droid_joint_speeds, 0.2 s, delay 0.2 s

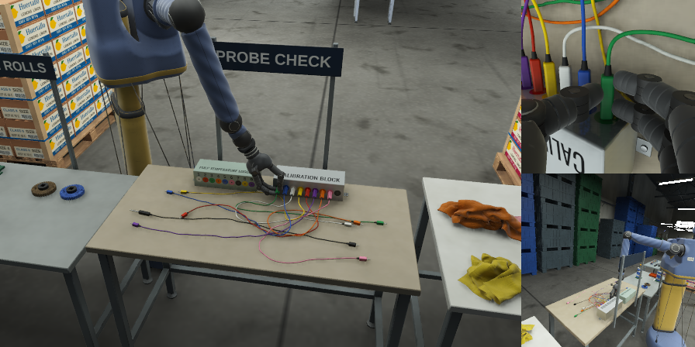R joints 27 106 -99 107 10 -20 -61, 294 -912 53, 43 -33 -84, -67 50 -54, 8, tips 0 -16 175, 15 14 177, -15 14 177. Torso joints 908. Base. Camera -407 -2311 1123, 35 77 -54, 91 -41 0

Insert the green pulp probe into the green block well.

[0.00, 0.00, 0.00, -0.01, 0.00, 0.00, 0.00, 0.90, 0.000, -0.008, 0.002, 0.000, 0.017, -0.001, 0.000, 0.017, -0.001, 0.000, 0.000, 0.000, 0.00]
